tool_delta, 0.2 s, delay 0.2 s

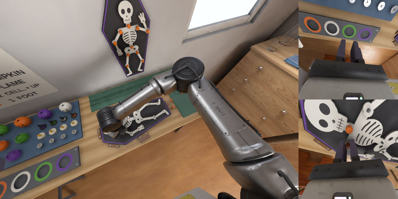R -149 534 119, 1 100 1, 51 -1 86, 13. L -519 400 -34, 0 100 0, 91 0 41, 18. Camera 578, 0 87 49, 100 0 0

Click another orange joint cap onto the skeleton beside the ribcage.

R500500508500500500487 L500500500
